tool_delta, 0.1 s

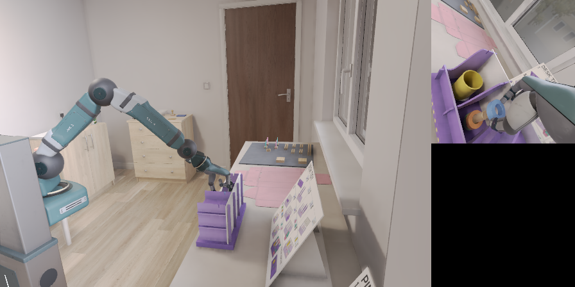R 1 523 1096, 10 99 -10, 97 -7 24, 23, tips 16 21 124, 16 73 125, 7 44 63. Base. Camera 669, -1 28 96, 100 5 0

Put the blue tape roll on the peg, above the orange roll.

R504498527500500500485t501514497i501487497m500500500 B500500500
